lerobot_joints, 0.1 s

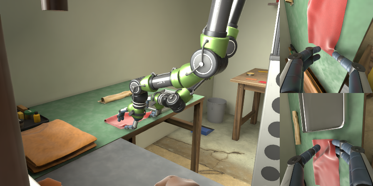R joints -46 9 39 -101 -72 -59, 496 -80 35, 62 -40 -68, -70 13 -70, 30, tips 0 -24 145, 12 23 147, -12 23 146. L joints -12 0 72 0 -67 1, 534 128 33, 69 -13 -71, -70 12 -70, 30, tips 0 24 145, 12 -23 146, -12 -23 147. Torso joints 775. Base. Camera -74 1053 534, 46 -83 -30, -87 -48 -1
{"right_j1.pos": -46.3, "right_j2.pos": 9.2, "right_j3.pos": 39.4, "right_j4.pos": -101.2, "right_j5.pos": -71.8, "right_j6.pos": -58.9, "right_grip.pos": 24, "right_thumb_x.pos": 0.0, "right_thumb_y.pos": -24.2, "right_thumb_z.pos": 145.5, "right_index_x.pos": 11.5, "right_index_y.pos": 23.2, "right_index_z.pos": 146.8, "right_middle_x.pos": -11.5, "right_middle_y.pos": 23.1, "right_middle_z.pos": 146.4, "left_j1.pos": -11.8, "left_j2.pos": 0.3, "left_j3.pos": 72.0, "left_j4.pos": 0.2, "left_j5.pos": -67.4, "left_j6.pos": 1.4, "left_grip.pos": 24, "left_thumb_x.pos": 0.0, "left_thumb_y.pos": 24.2, "left_thumb_z.pos": 145.3, "left_index_x.pos": 11.5, "left_index_y.pos": -22.7, "left_index_z.pos": 146.4, "left_middle_x.pos": -11.5, "left_middle_y.pos": -22.9, "left_middle_z.pos": 146.5, "t1.pos": 774.6, "forward.pos": 0.0, "left.pos": 0.0, "turn_left.pos": 0.0}

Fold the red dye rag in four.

{"right_j1.pos": -48.5, "right_j2.pos": 6.6, "right_j3.pos": 43.9, "right_j4.pos": -99.2, "right_j5.pos": -73.0, "right_j6.pos": -61.2, "right_grip.pos": 24, "right_thumb_x.pos": 0.0, "right_thumb_y.pos": -23.9, "right_thumb_z.pos": 145.4, "right_index_x.pos": 11.5, "right_index_y.pos": 23.1, "right_index_z.pos": 146.9, "right_middle_x.pos": -11.5, "right_middle_y.pos": 23.0, "right_middle_z.pos": 146.4, "left_j1.pos": -10.7, "left_j2.pos": -2.2, "left_j3.pos": 75.4, "left_j4.pos": 0.3, "left_j5.pos": -68.3, "left_j6.pos": 0.3, "left_grip.pos": 24, "left_thumb_x.pos": 0.0, "left_thumb_y.pos": 24.6, "left_thumb_z.pos": 145.5, "left_index_x.pos": 11.5, "left_index_y.pos": -23.0, "left_index_z.pos": 146.8, "left_middle_x.pos": -11.5, "left_middle_y.pos": -22.6, "left_middle_z.pos": 146.6, "t1.pos": 774.6, "forward.pos": 0.1, "left.pos": 0.0, "turn_left.pos": 0.0}
